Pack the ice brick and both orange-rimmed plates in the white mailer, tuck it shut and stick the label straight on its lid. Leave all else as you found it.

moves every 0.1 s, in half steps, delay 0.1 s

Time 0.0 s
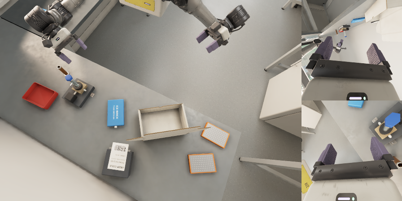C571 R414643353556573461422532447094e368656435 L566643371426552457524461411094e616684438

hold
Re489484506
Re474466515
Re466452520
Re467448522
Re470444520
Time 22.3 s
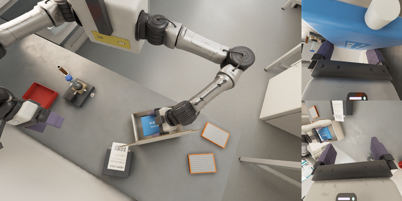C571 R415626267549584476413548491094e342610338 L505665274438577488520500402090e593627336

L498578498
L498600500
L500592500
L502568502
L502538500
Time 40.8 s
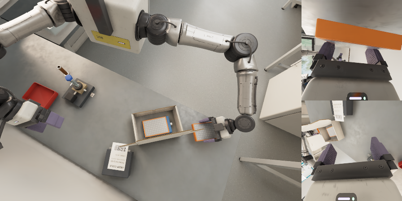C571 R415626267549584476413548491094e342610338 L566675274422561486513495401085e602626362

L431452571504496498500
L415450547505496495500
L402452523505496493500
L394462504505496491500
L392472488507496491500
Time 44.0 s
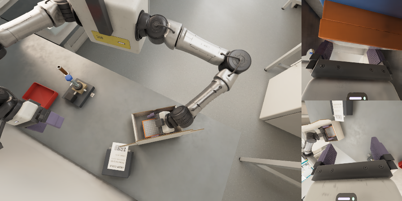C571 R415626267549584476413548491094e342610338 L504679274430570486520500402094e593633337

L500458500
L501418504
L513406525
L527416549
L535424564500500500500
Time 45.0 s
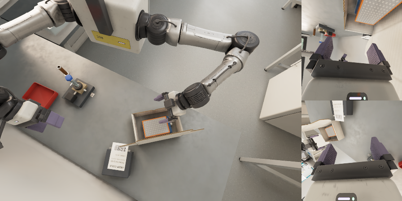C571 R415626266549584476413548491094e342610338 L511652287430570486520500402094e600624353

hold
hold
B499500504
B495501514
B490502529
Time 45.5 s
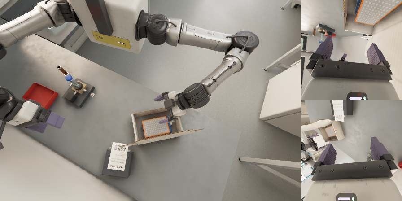C571 R417625266549584476413548490094e344610337 L513652289430570485522500402094e601624356

B485503545
B481504558
B478505567
B477507572
B477509574
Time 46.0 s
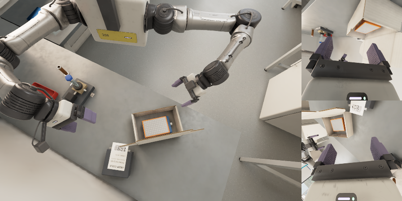C571 R452626271553584488417548472094e365610324 L541652313435570470542500409094e613624396

B478509571
B480509565
B484509557
B488508545
B492506530
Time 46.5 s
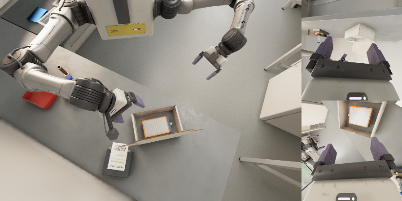C571 R490626282554584500426548454094e393610314 L567652343444570457561500421094e618624441

B496503514
hold
hold
hold
hold
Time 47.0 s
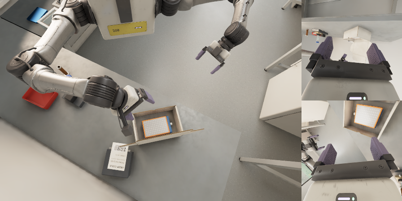C571 R493626283554584501427548452094e396610313 L569652346445570455563500422094e618624445

hold
hold
hold
hold
hold
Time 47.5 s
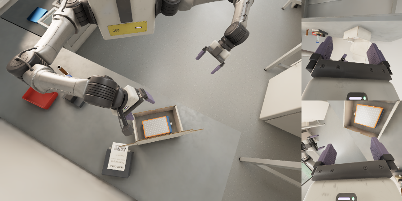C571 R494626284555584501427548452094e396610313 L569652346445570455563500422094e618624445

R475500525511502489486 L494490467495514495486
R450500551523502475500 L485480433490528487500
R441496556526502470500 L479476414490536485500
R447492555526502470500 L479478414490536485500
R435498561526504470500 L485478417488534485500
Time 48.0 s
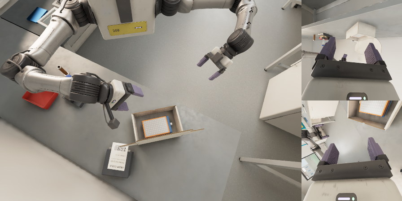C571 R483625294570571513437568463080e379619317 L566648331442573464543490410080e620628423

R415508563527506472500 L488480419488534485500
R401514559527512476500 L484482419490534485500
R396516552526516481500 L481484418490534485500e476498392
R401514543526520481500 L485482415488534485500
R406512540525522479500 L487484415488534485500
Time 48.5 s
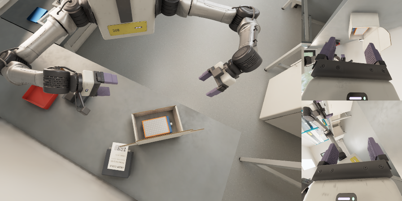C571 R462627308583553517450585484080e356629329 L562643311442577474514478404080e616630400

R418508533523524479500 L487486417488534485500
R426502524523526479500 L485486417488534483500
R435498514521526477500 L487486415488534483500
R442496507519526475500 L487488415490534485500
R450492502517526476500 L489490415490532485500e432474412
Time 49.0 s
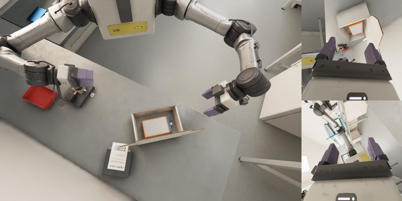C571 R442628314595532505468594513080e333634353 L559639289446583483480468407080e604628374

R453490498517528478500 L487492415488532485500e427468417
R457488491515528478500 L489492413488534483500
R458488487513530476500 L489494419486538484500
R459488481513530476500 L493496446472556485500
R463486479513530476500 L497500480458578489500
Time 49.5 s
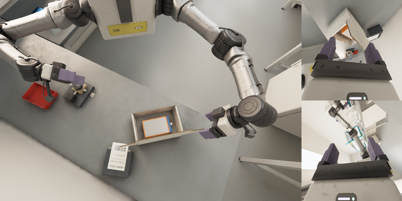C571 R429625312598509480498595532080e322630374 L555637267454588491441461429080e580619349

R467488476513532478500 L504502499452590490500
R470492472514532480500 L502502502450592490500e502504500
R471492465512534482500 L500500500450592490500
R474494457512534484500 L500500498450592490500
R482500454514534486500 L500500500450592490500
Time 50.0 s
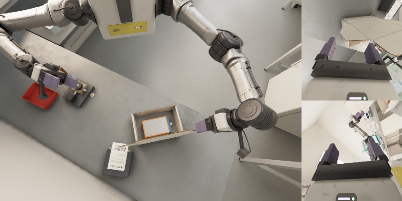C571 R421623303588497452525588540080e320627381 L555637266454588490412456515080e579621349

R492502451517532488500 L500500500452594490500e500500500
R505502443519532490500 L502500500452594490500
R515500431519532493500 L502500500452592490500
R536504417524530499500 L500500500450592490500
R551512409529526504500 L500500500455586492500
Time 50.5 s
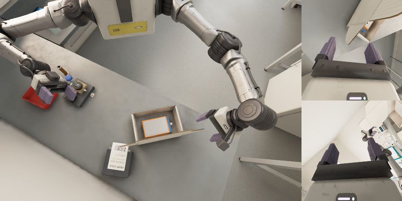C571 R423623287570502429543579544080e325632367 L555638267454588491457487589080e579622349

R565520407532522510500 L500498498471556494500
R567524411532516516500e576496385
R566528419533512520500e577482397 L500498500498504500500
R559530428533508522500
R554532437533506522500
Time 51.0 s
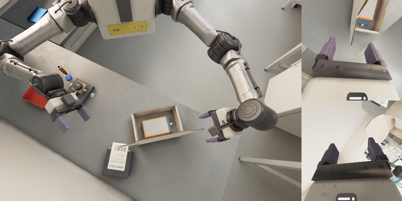C571 R439630264558533425539569561080e343631339 L555637267454588491481500598080e579622348

R551530443533504522500
R548528449533500522500
R543528456533498524500
R540526465533496524500
R539522471533492522500
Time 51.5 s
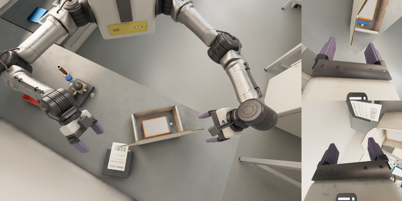C571 R452638252547565441525555580080e363625324 L555637267454588491480500598080e579622348

R537518477533490518500
R538514483533488518500
R539510491532484516500
R540506495534480512500
R538500501533478508500
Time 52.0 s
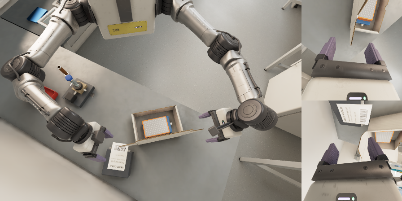C571 R462641248542586470507530595080e383621315 L555637267454588491480500598080e579622348

R539494503531476504500
R541490507528474500500
R541486509528474498500
R535484508524478497500
R527486507518484496500
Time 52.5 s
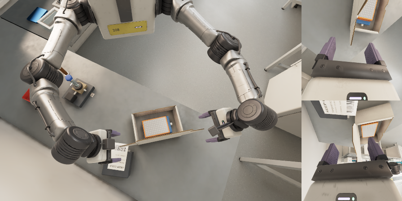C571 R471639249544590501486506599080e400618312 L555637267454588491480500598080e579622348

R515492504510490497500
L500502500
hold
hold
hold
hold
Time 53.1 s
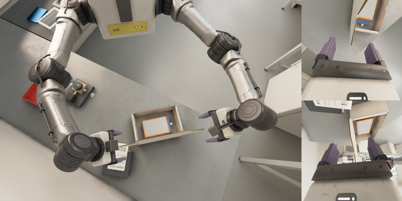C571 R474637250546588509480500598080e408617311 L556637267454588491480500598080e579622348

Re500490500
Re496480502
Re496476502
Re495472505
Re498476502
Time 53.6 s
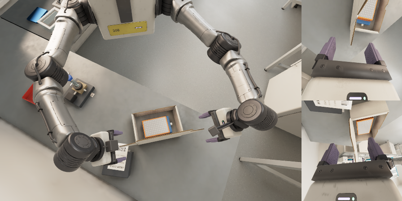C571 R474638250546588509480500598080e408613312 L556637267454588491480500598080e579622348

hold
hold
hold
R508518499500500500460 L486518498500498500460e504506503
R514538500500500500460 L473538495500498500460
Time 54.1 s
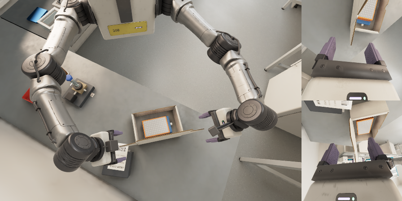C571 R474638250546588509480500598080e408612312 L555638266454588491480500598080e579623348

R521548503500500500460e504522498 L469548496500500500460
R521546505e504514498 L473546497500500500500
R519536506500500500460e507514495 L481536496
R514524502500498500460e504512501 L489524495500500500460
R508512501500500500460 L494512497500500500460
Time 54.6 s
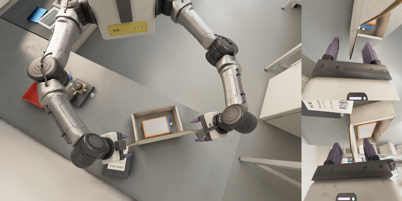C571 R479649251546588509479500598050e409616311 L549649265454588491480500598055e579628348

R502504500500500500460 L498504500500500500460
R500500500500500500460 L500500500500500500460
L500500500500500500463
L500500500
hold
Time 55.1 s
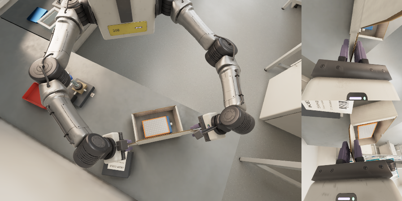C571 R480649251546588509479500598006e409616311 L548649265454588491480500598010e579629348

hold
hold
R499500504500516500500 L499500504500484500500
R497500508500532500500 L497500508500468500500
R498500514500538500507 L496500513500462500507
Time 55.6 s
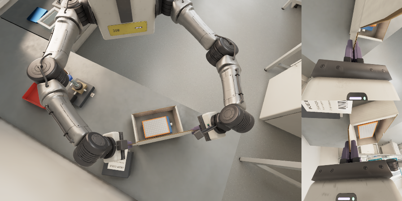C571 R480649252546588504490500600002e405616312 L548649266455588485469500595002e582630351

R498500514500538500500 L496500513502462500500
R500500512500538500500 L494500513502462500500
R502500512500538500500e471478508 L493502511502462500500
R502500512500538500500 L493502511502462500500
R504500512500538500500 L493502509502462500500
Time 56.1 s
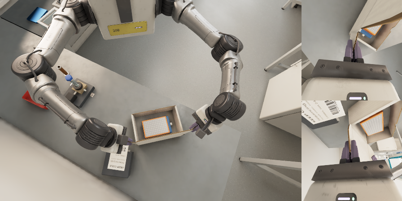C571 R480649255545588488525501597002e396611313 L547649269463588471438500579003e589632356

R504500512502538500500 L491502509502462500500e516494516
R506500511502538500500 L491502509502462500500
R506500511500540500500 L491502509502462500500
R506500511500540500500e505468505 L489502507502462500500
R507500509502538500500e509466507 L489502507502462500500
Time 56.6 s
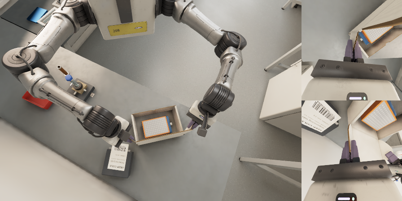C571 R481649258540588474554500584002e394607314 L545649271473588460417500556003e592631359

R507500509500538500500 L489502506502462500500
R507500511498538500500 L489502507500462500500
R508502513496538499500 L487504508496462499500
R508502513494538499500 L487504510494462499500
R508502513494536497500 L487506510494464499500
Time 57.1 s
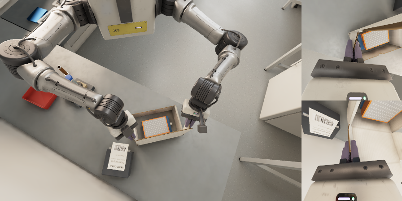C571 R483650261528586458581502558002e398598316 L541649273491586450402502520003e592630359

R508504513494536497500 L487506508492464501500
R508504513494538497500 L487506508492464501500
R509504511493538495500e529480504 L487506506492462501500
R509504511493536495500e531482504 L487506506490464501500
R506506513487532494500e525484505 L487510510486468502500
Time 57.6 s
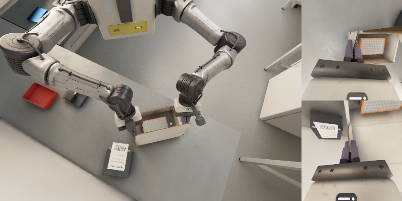C571 R485651264515582444596501528002e404593318 L538650275508582443401501487003e590630358

R504510518481526492500e519488504 L488512514480474501500
R501514522475518491500e508492503 L490518519471482498500
R497518525469510492500e504498499 L493522521467490496500
R495522525467504492500e500506498 L493526523465496494500
R495524523467502492500e503516494 L495528523465500492500
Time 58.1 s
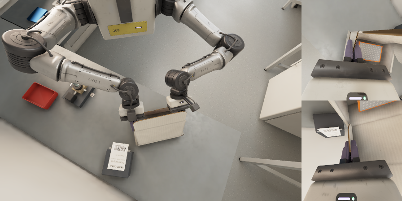C571 R485654269512566426599498514003e406591318 L535653279518566427404497473003e592634359

R497526521465500492500e507524491 L497530523465500492500
R496526519465500492500e513530488 L498530518465500492500
R496528519465500492500e519536488 L498532516465500492500
R498528516465500492500 L498532514465500492500
R500530514465500492500 L500534514465500492500
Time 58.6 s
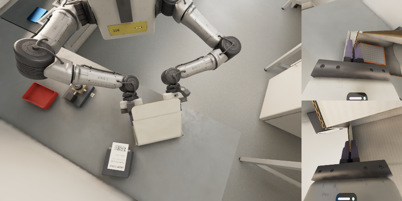C571 R484661274516533407599495515003e409600315 L534661285522533408403495475003e596646366

R500528512467500494500e508568483 L500532512467500494500e498540514
R499518508479500497500e500552488 L499522506479500497500
Re493524495 L498510502
R502498498500500500500
hold
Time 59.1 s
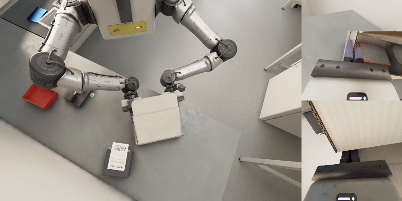C571 R484665276517518403598494516002e410610312 L534665287523517404403494476003e596652368

R500500500500500500524
hold
hold
hold
hold
R500500500
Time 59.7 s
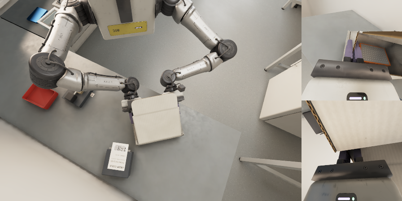C571 R484665276517518403598494517017e410610312 L534665287523517404403494476003e596652368

R499500506
R492492545509496507500e493478505
R487482584518490514500e487458510
R498466591528490515500e492444515
R516452577534496512500
